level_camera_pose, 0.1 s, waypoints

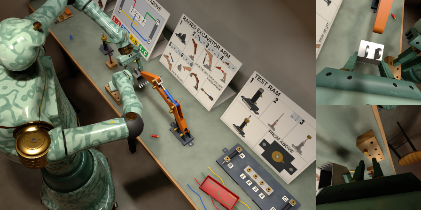R -189 1173 865, -18 87 46, -93 0 -37, 24. L -106 1158 935, 37 81 -46, -78 0 -62, 56. Base. Camera 1267, 0 84 54, 100 0 0
R453793466482587546407500463024 L473789484537581454422500438056 B500500500

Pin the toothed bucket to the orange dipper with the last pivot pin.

R453801466481587546408500461021 L473789484537580454422500438046
